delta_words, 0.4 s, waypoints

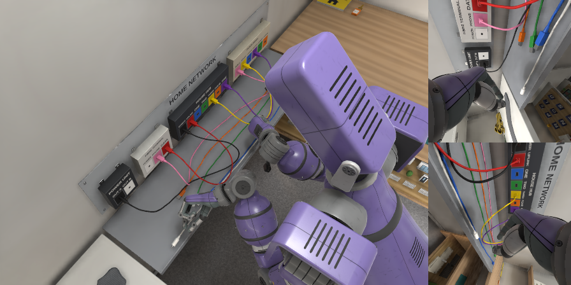R 158 976 737, 49 59 63, -79 0 62, 8, tips 15 30 125, 15 63 125, 7 43 75, -10 40 66. L -110 977 371, -42 59 -69, 86 0 -51, 0, tips 15 -38 125, 16 -56 125, 6 -44 75, -10 -41 66. Base. Camera 1077, -3 82 57, 100 3 0

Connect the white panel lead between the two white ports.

R down 56 away 15 tipnear 2 tipleft 1 open 1t500500500i500500500m500500500r500500500 L left 18 down 55 near 5 tipaway 3 tipright 2 open 1t500500499i499500500m500500500r500500500 B500500500
